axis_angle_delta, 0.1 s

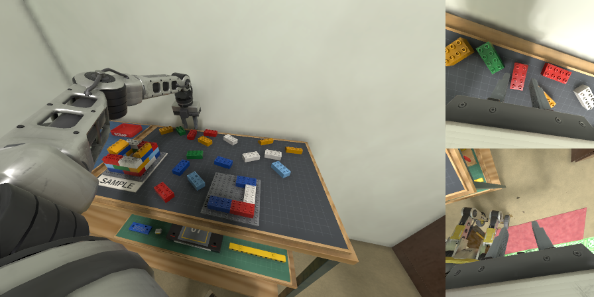R 345 -321 184, 0 0 -100, 34 -94 0, 48. L 564 524 71, 18 9 -98, 43 -90 0, 40. Base. Camera 113 48 405, 67 44 -59, 55 -84 0

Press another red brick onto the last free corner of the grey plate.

right position: 0.0 0.0 0.0
left position: 0.0 -0.1 0.0; rotation: 0.74 -0.47 -0.49 0.3
base: 0.0 0.0 0.0
